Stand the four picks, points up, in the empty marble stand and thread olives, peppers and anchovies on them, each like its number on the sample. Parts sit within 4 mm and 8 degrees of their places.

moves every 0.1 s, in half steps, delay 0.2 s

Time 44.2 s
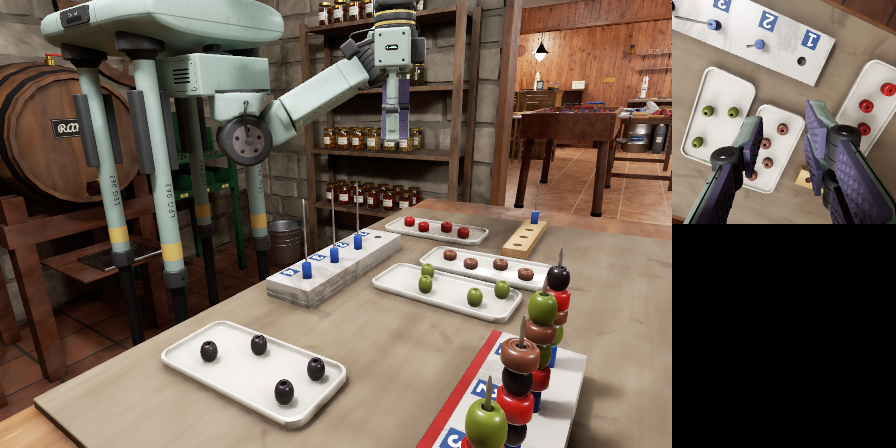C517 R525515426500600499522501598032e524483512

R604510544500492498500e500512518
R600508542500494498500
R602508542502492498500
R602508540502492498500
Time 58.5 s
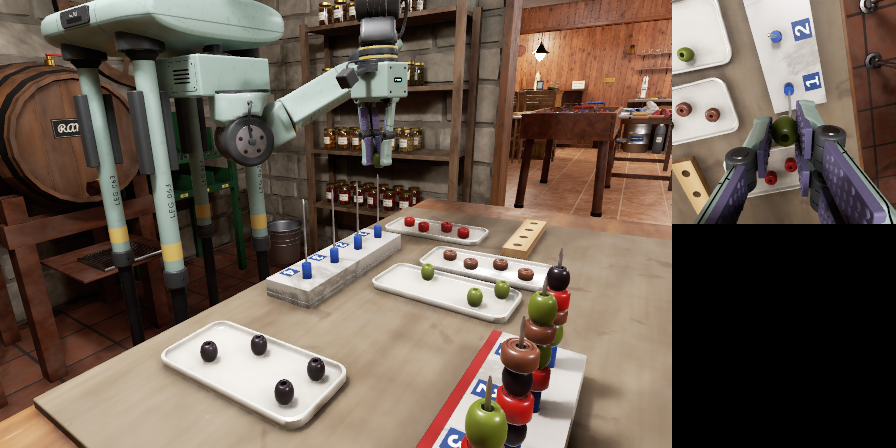C517 R517526433501600499434501575017e522484521

R500500500
hold
R500508502
R500516502
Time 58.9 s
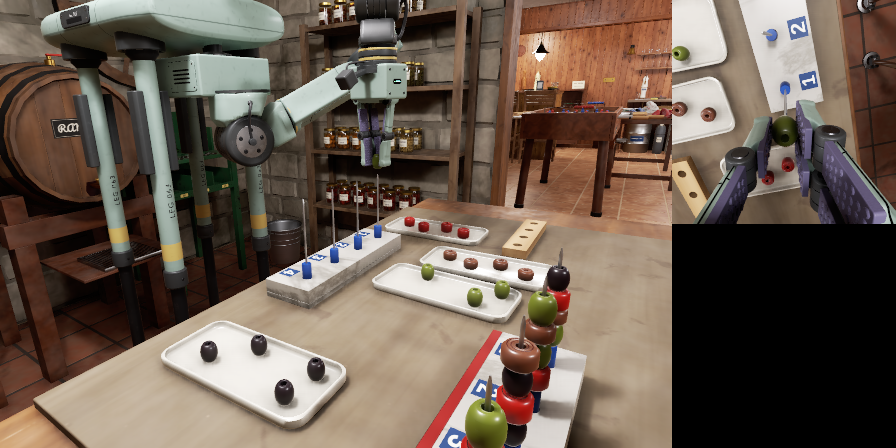C517 R517526433500600500434500575017e522485522

R500524502
R500528500
R500540500
R500556500
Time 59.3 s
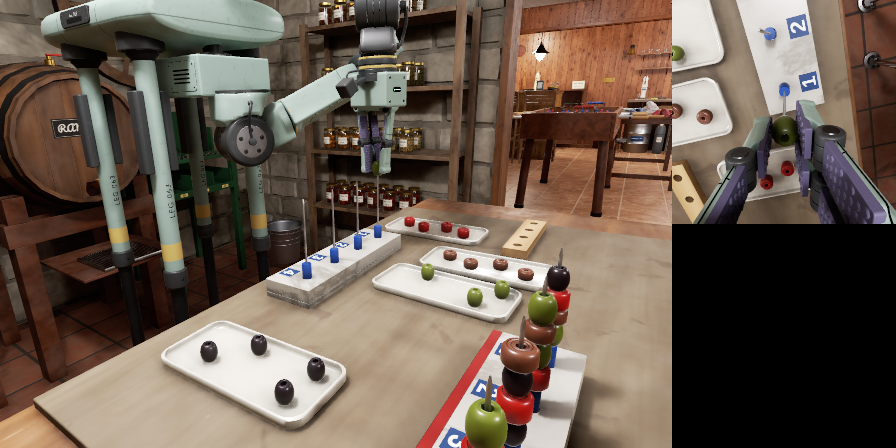C517 R517530434500600500434500575017e522486522

R500566500
R500564500
R498558500
R500550500
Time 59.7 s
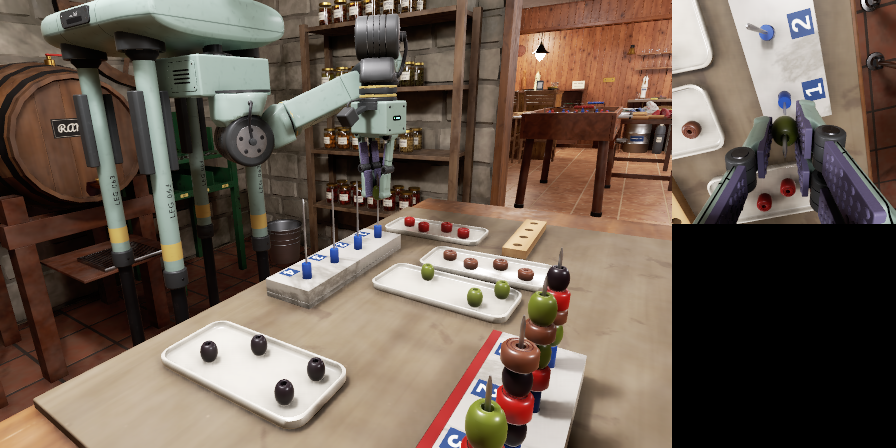C517 R517542434500600500434500575017e524491523

R500536500
R500524500
hold
R500504500
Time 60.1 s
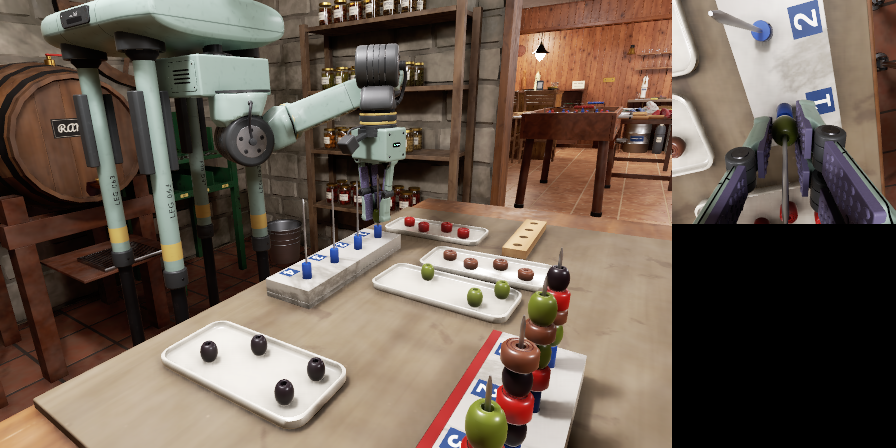C517 R517552434500600500434500575017e526496524

R500500500
hold
R500500500500500500510
hold
hold
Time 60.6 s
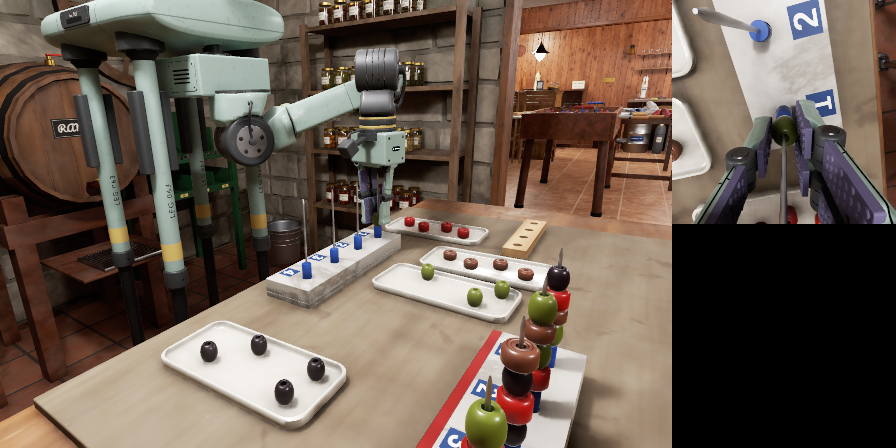C517 R517553434500600500434500575018e526496524

hold
R500498500
R500486500
R500470500
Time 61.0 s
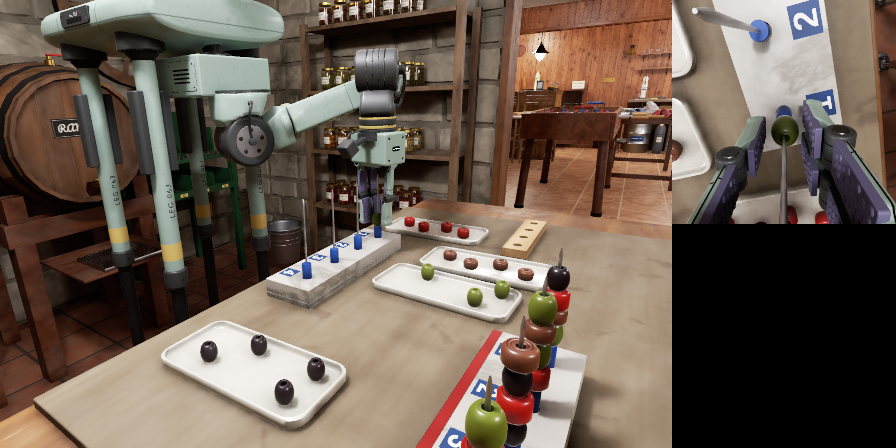C517 R517553434500600500434500575027e526496524

R500444500
R500424500
R502408500500502500500
R504400498e484454490
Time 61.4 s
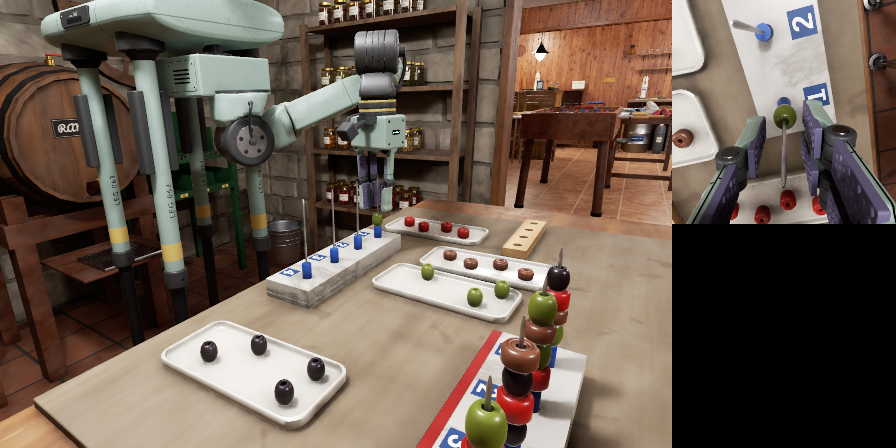C517 R517544434500600500434500575027e525493524

R514400490500502502500
R528406478500502502505
R550428464502502500500
R570450450502504500500
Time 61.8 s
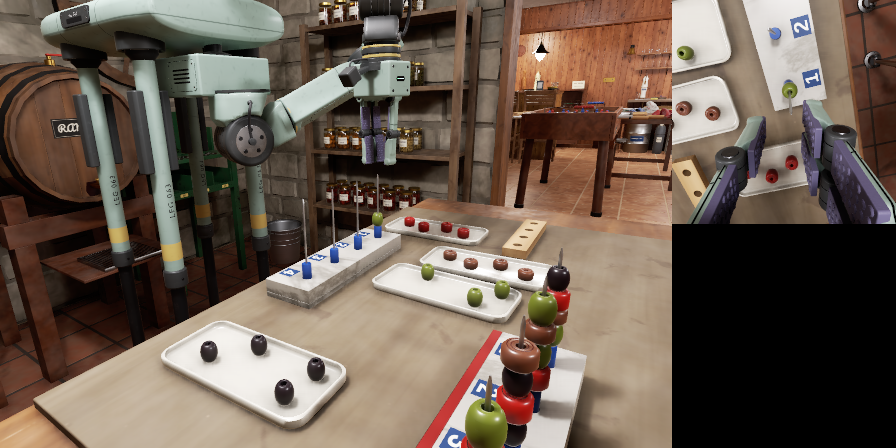C517 R519523432500600499435500576027e522485521

R580474442
R584492440500502498500
R586510440
R584530442500502498500
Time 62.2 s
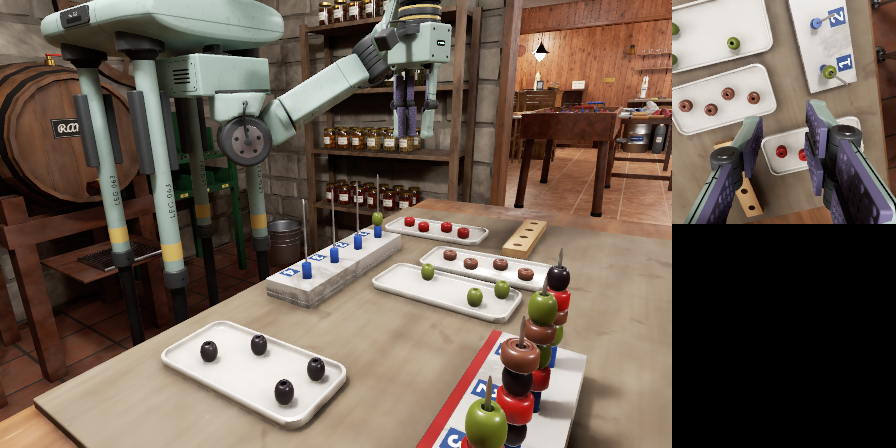C517 R534513422499600500437499578032e524481509

R572556450
R554578462498502498500
R534596478498502496500
R516602490
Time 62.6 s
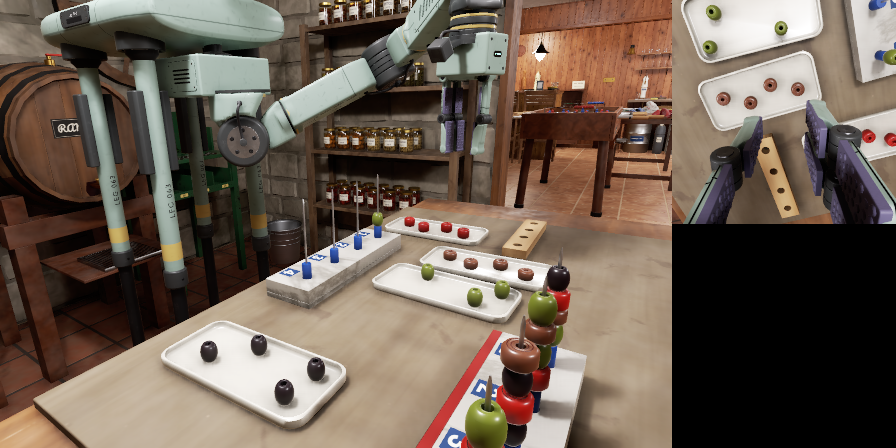C517 R551524410499600500438499578032e530487494

R504604498500502498500
R500602500
R500588500500502500500
R500568500
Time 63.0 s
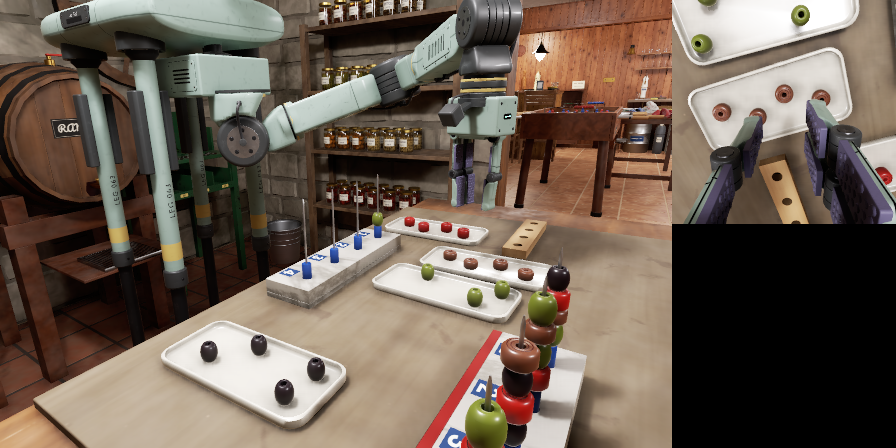C517 R552545408500600500439500579032e533497496

R500546500
R500530500
R500516500
hold
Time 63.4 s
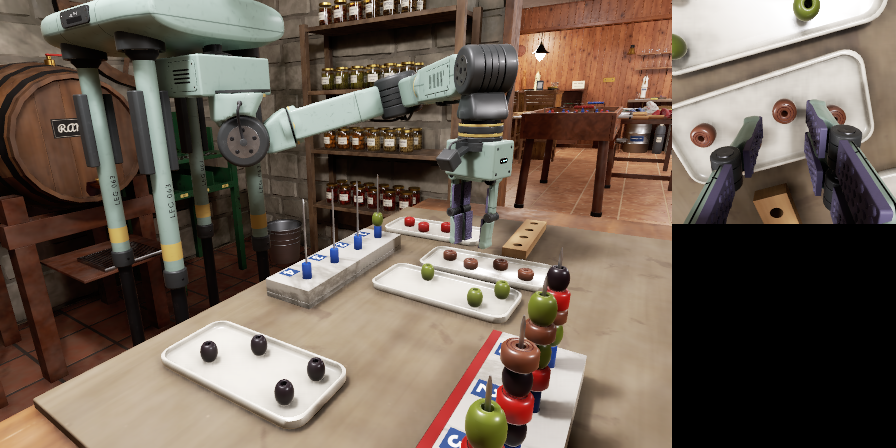C517 R552556408500600500439500580032e535502497

hold
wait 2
R500508500
R500518500
R500528500
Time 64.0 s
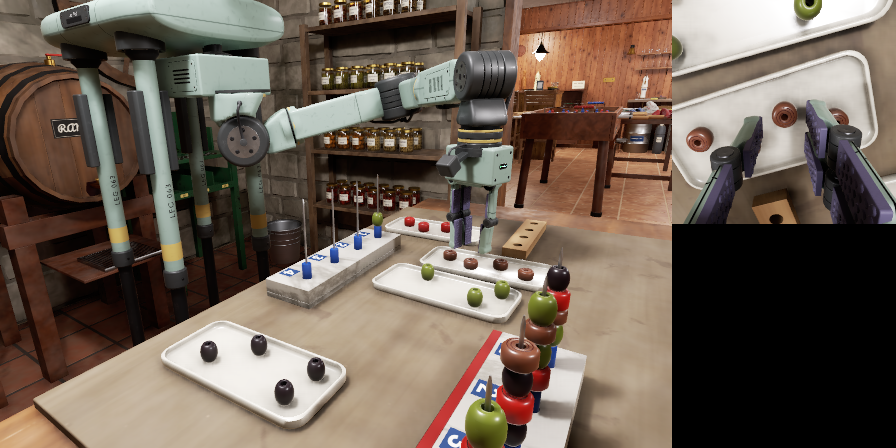C517 R552557408500600500439500580032e535503497

R500530500
R500526500
R500518500
hold
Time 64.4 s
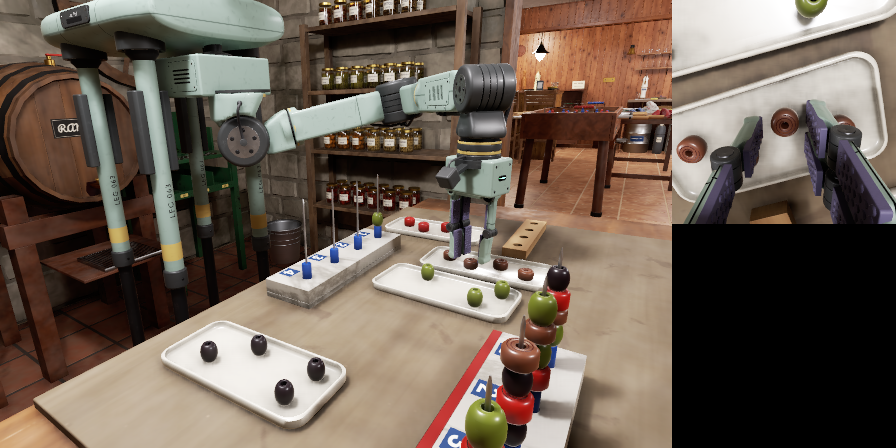C517 R552562408500600500439500580032e535505497

R500504500
R500502500500500500486
hold
hold
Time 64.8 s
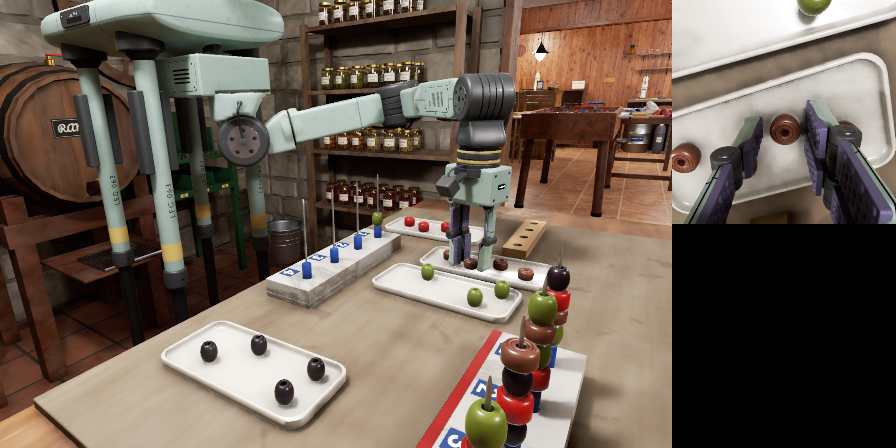C517 R552565408500600500439500580032e536506497

hold
hold
hold
R500486500
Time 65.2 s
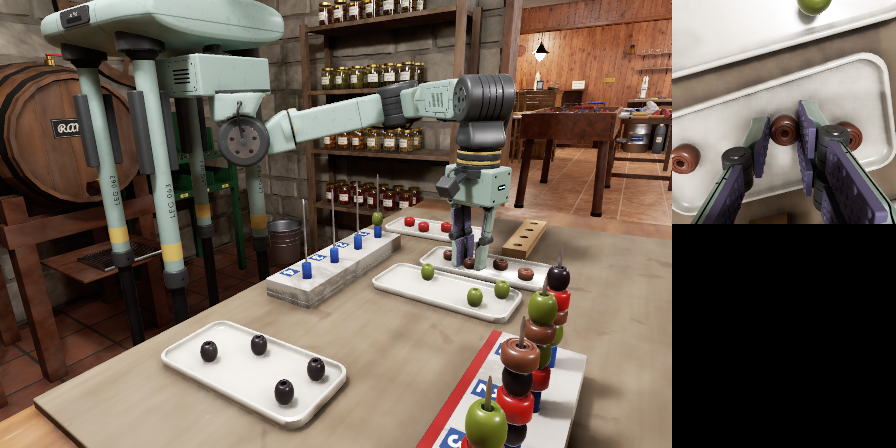C517 R552565408500600500439500580021e536506497

R496472502
R484452512
R470440522
R456430530
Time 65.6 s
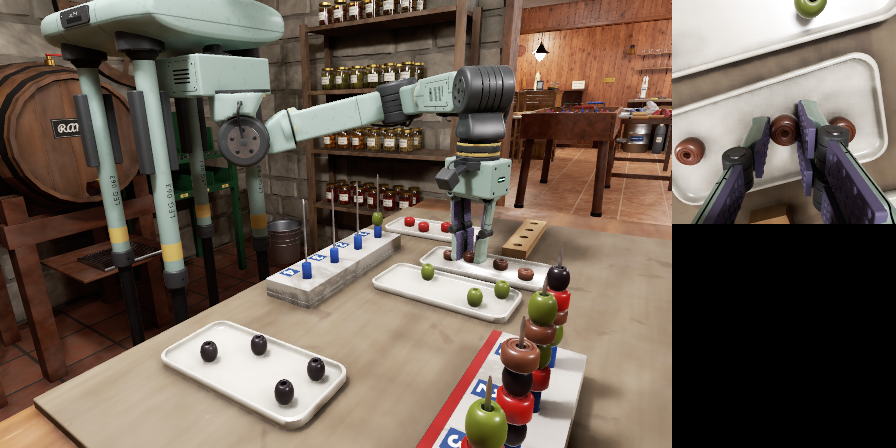C517 R551559409500600500439500580021e535503498

R446428538
R440430542
R440432542
R438432544
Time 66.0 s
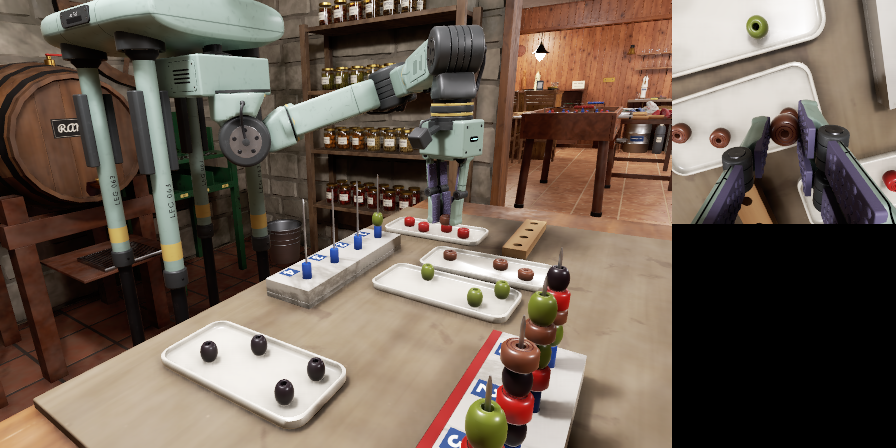C517 R542546416500600500439500580021e532497504

R438434544
R438440542500500502500e472462538
R440446542e474468536
R444460538
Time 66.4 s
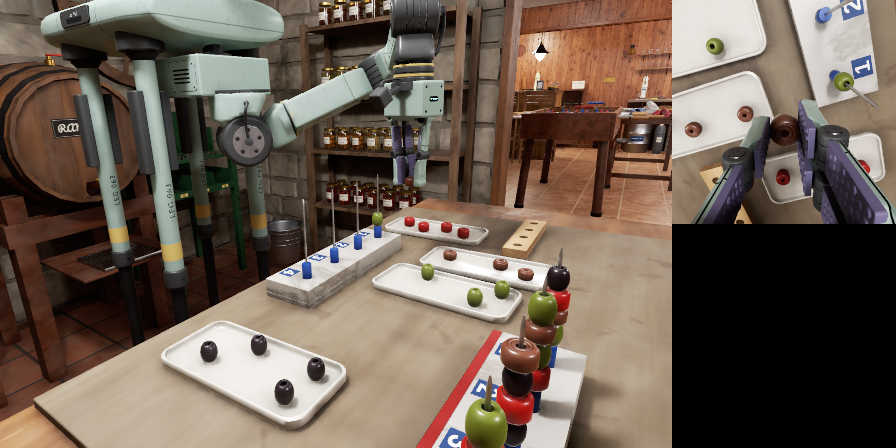C517 R529532425501600500440501580021e527490513

R454480532
R472500520
R486512510
R496512502
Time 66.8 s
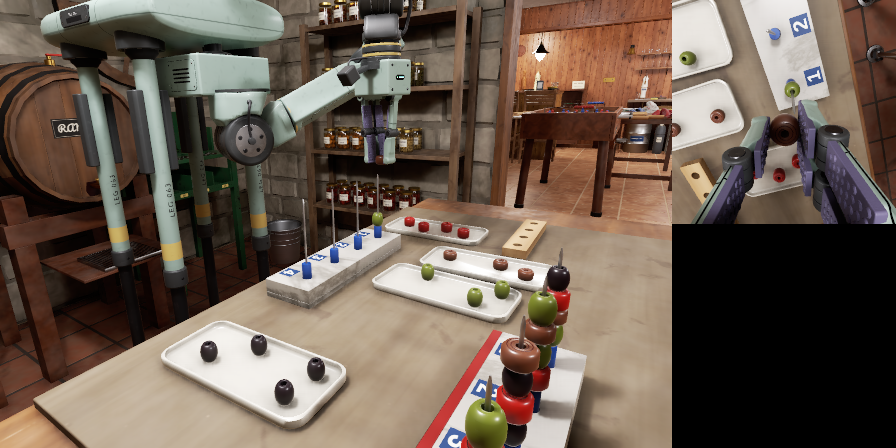C517 R518525433501600499440501580021e523485521

hold
hold
R500500500
R500502500
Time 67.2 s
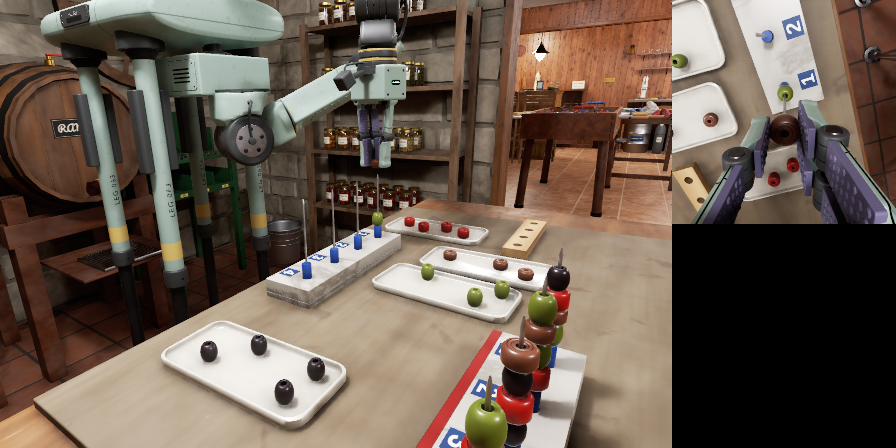C517 R517527433500600500440500580021e522485522

R500508500
R500518500
R500526500
R498532500
R498546500
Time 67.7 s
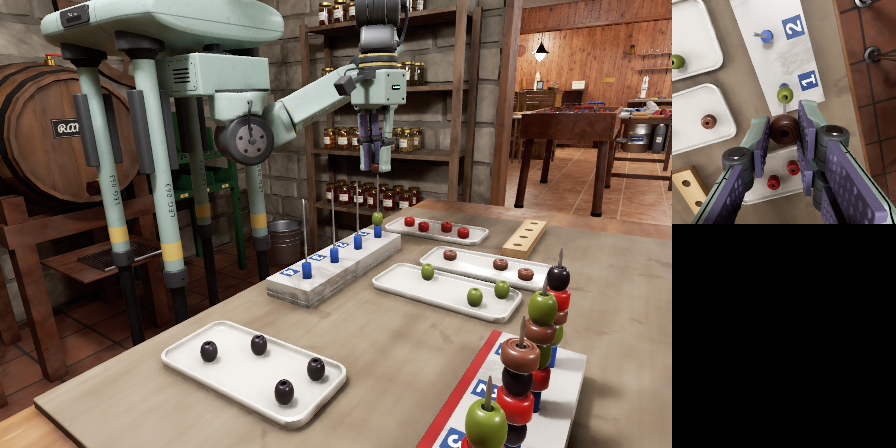C517 R517530433500600500440500580021e523487522

R500558500
R500558500
R500552500
R500538500
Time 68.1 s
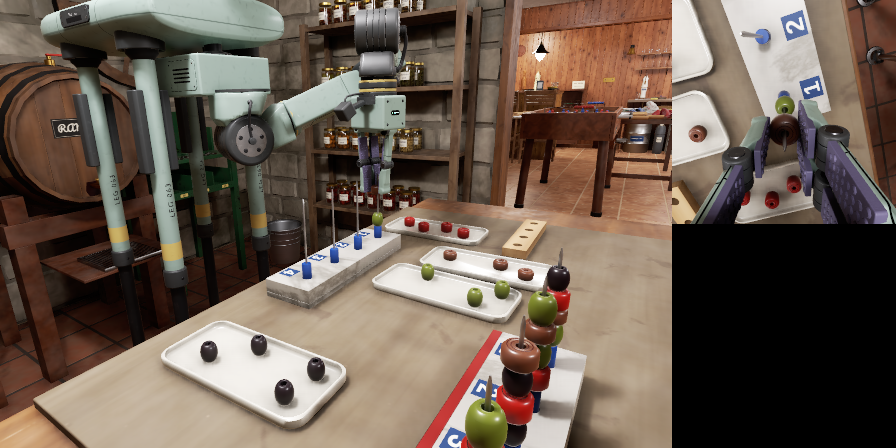C517 R517540433500600500439500580021e524490523

R500526500
R500512500
hold
hold
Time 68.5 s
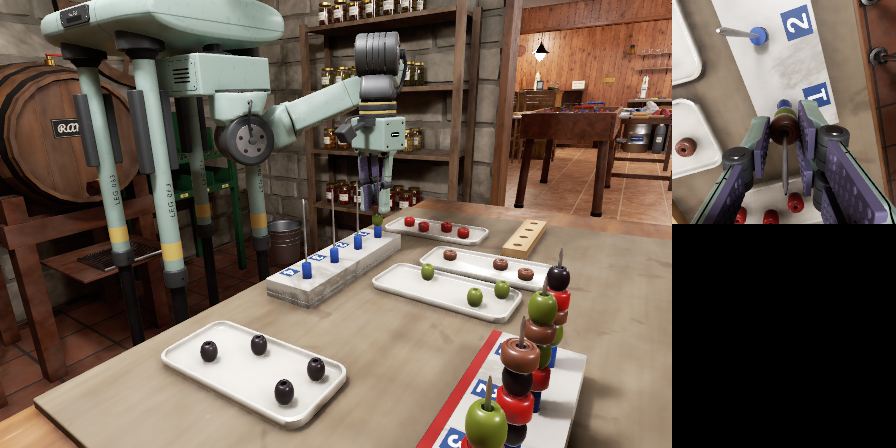C517 R517547433500600500440500580021e526494523

R500500500500500500511
hold
hold
hold
hold
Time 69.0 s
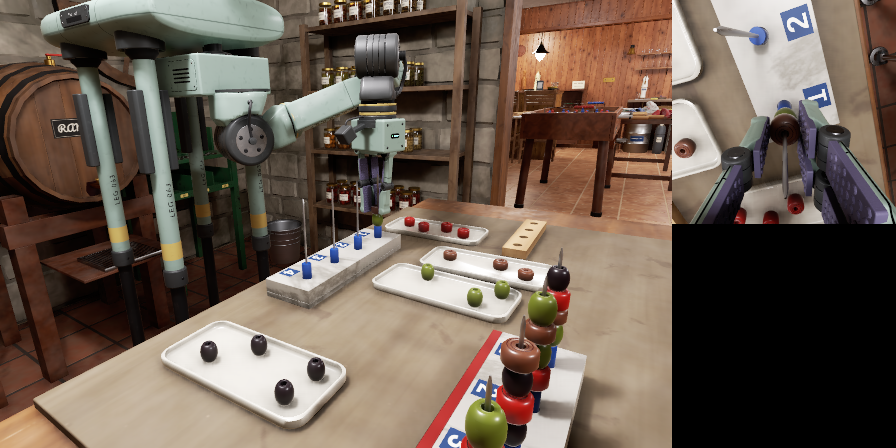C517 R517548433500600500440500580024e526495523

hold
R502500502
R508498508
R518496516
R532502530
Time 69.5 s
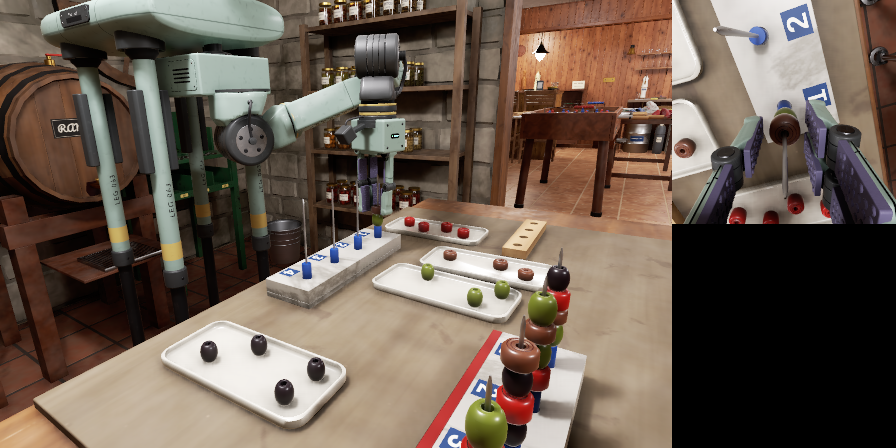C517 R517547434500600500440500580032e525495524

R546510544
R558518556
R564522562
R564524562
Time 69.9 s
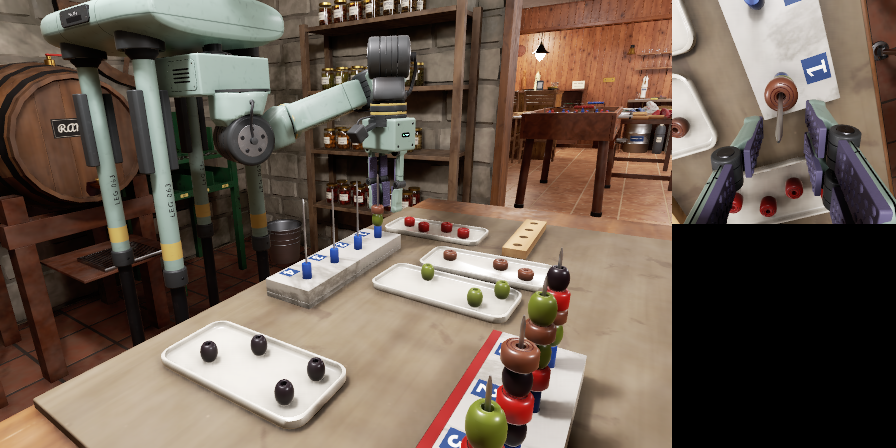C517 R523548439500600500440500580032e523497530

R560524556
R550522546
R538520536
R526518526
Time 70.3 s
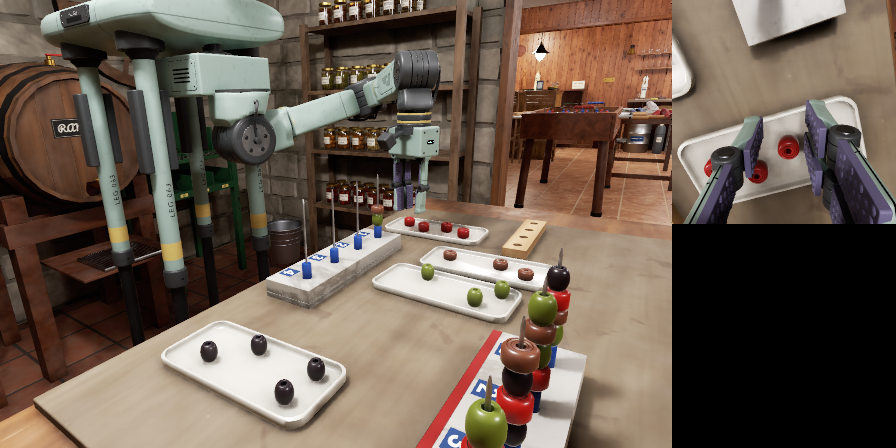C517 R537553452499600500439500580032e518504540

R516514514
hold
hold
R500500500
